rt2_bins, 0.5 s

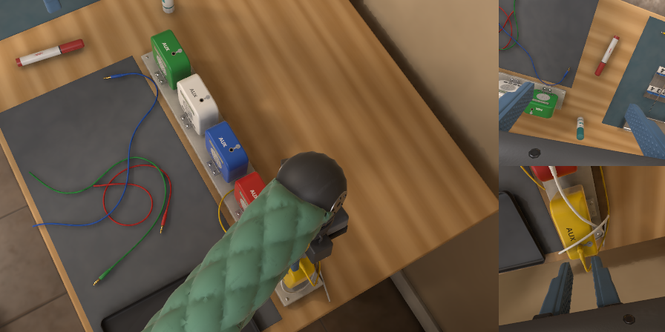R 981 -525 142, -5 -22 -97, 99 -11 -2, 24. L 853 30 300, 0 0 -100, 0 100 0, 110. Camera 764 -611 1004, 25 28 -93, 83 -56 6

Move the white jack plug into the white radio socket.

0 132 181 150 124 125 128 200 128 128 128 128 128 128 0
